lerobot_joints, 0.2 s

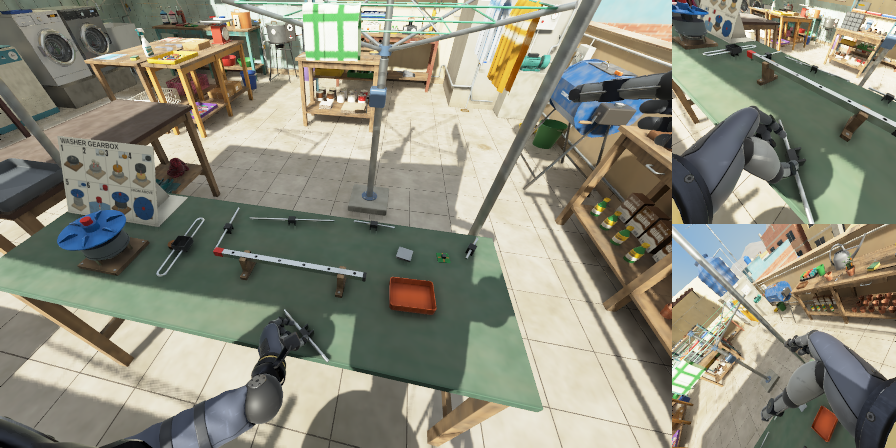R joints 127 63 -79 140 -116 97 -19, 460 -210 634, 81 49 -33, 48 -87 -11, 96, tips 15 -12 123, 21 106 124, 4 106 125, -13 107 122, -28 104 102. L joints -10 35 -45 117 -38 -66 139, 412 175 51, 59 -39 -71, -55 -84 0, 25, tips 15 -19 125, 15 -75 125, 6 -44 74, -10 -40 66, -21 -39 59. Torso joints 824. Base. Camera 131 16 721, 71 14 -69, 20 -98 0
{"right_j1.pos": 126.6, "right_j2.pos": 62.8, "right_j3.pos": -78.6, "right_j4.pos": 139.5, "right_j5.pos": -116.5, "right_j6.pos": 96.7, "right_j7.pos": -18.7, "right_grip.pos": 100, "right_thumb_x.pos": 14.9, "right_thumb_y.pos": -12.0, "right_thumb_z.pos": 123.1, "right_index_x.pos": 21.1, "right_index_y.pos": 105.6, "right_index_z.pos": 124.2, "right_middle_x.pos": 3.9, "right_middle_y.pos": 106.3, "right_middle_z.pos": 125.3, "right_ring_x.pos": -12.5, "right_ring_y.pos": 106.7, "right_ring_z.pos": 121.6, "right_little_x.pos": -28.2, "right_little_y.pos": 104.3, "right_little_z.pos": 102.2, "left_j1.pos": -10.2, "left_j2.pos": 35.3, "left_j3.pos": -44.8, "left_j4.pos": 117.2, "left_j5.pos": -38.5, "left_j6.pos": -66.0, "left_j7.pos": 138.9, "left_grip.pos": 26, "left_thumb_x.pos": 15.0, "left_thumb_y.pos": -19.0, "left_thumb_z.pos": 124.6, "left_index_x.pos": 15.2, "left_index_y.pos": -75.0, "left_index_z.pos": 125.3, "left_middle_x.pos": 6.1, "left_middle_y.pos": -43.7, "left_middle_z.pos": 74.2, "left_ring_x.pos": -9.8, "left_ring_y.pos": -40.0, "left_ring_z.pos": 65.7, "left_little_x.pos": -21.5, "left_little_y.pos": -39.3, "left_little_z.pos": 59.4, "t1.pos": 824.4, "forward.pos": 0.0, "left.pos": 0.0, "turn_left.pos": 0.0}

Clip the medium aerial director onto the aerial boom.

{"right_j1.pos": 126.7, "right_j2.pos": 62.8, "right_j3.pos": -78.5, "right_j4.pos": 139.5, "right_j5.pos": -116.5, "right_j6.pos": 96.7, "right_j7.pos": -18.7, "right_grip.pos": 100, "right_thumb_x.pos": 14.9, "right_thumb_y.pos": -12.0, "right_thumb_z.pos": 123.1, "right_index_x.pos": 21.1, "right_index_y.pos": 105.6, "right_index_z.pos": 124.3, "right_middle_x.pos": 3.9, "right_middle_y.pos": 106.3, "right_middle_z.pos": 125.3, "right_ring_x.pos": -12.6, "right_ring_y.pos": 106.7, "right_ring_z.pos": 121.6, "right_little_x.pos": -28.2, "right_little_y.pos": 104.3, "right_little_z.pos": 102.2, "left_j1.pos": -10.2, "left_j2.pos": 35.0, "left_j3.pos": -44.8, "left_j4.pos": 116.5, "left_j5.pos": -38.8, "left_j6.pos": -65.6, "left_j7.pos": 139.2, "left_grip.pos": 26, "left_thumb_x.pos": 15.1, "left_thumb_y.pos": -18.9, "left_thumb_z.pos": 124.6, "left_index_x.pos": 15.2, "left_index_y.pos": -75.1, "left_index_z.pos": 125.6, "left_middle_x.pos": 6.1, "left_middle_y.pos": -43.7, "left_middle_z.pos": 74.3, "left_ring_x.pos": -9.9, "left_ring_y.pos": -39.9, "left_ring_z.pos": 65.7, "left_little_x.pos": -21.3, "left_little_y.pos": -39.3, "left_little_z.pos": 59.5, "t1.pos": 824.4, "forward.pos": 0.0, "left.pos": 0.0, "turn_left.pos": 0.0}
